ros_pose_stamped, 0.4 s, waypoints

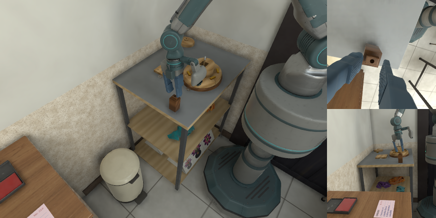R 330 375 115, -16 -4 -99, -96 -23 17, 35. Base. Camera -133 792 705, 54 -39 -75, -59 -81 0
pose: {position: {x: 0.3301, y: 0.3746, z: 0.1148}, orientation: {x: 0.783, y: -0.617, z: -0.050, w: 0.067}}
gripper: {position: 0.0352}
base: {forward: 0.0000, left: 0.0000, turn_left: 0.000}

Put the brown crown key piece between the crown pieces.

pose: {position: {x: 0.3322, y: 0.3743, z: 0.0876}, orientation: {x: 0.781, y: -0.620, z: -0.052, w: 0.061}}
base: {forward: 0.0000, left: -0.0001, turn_left: 0.000}
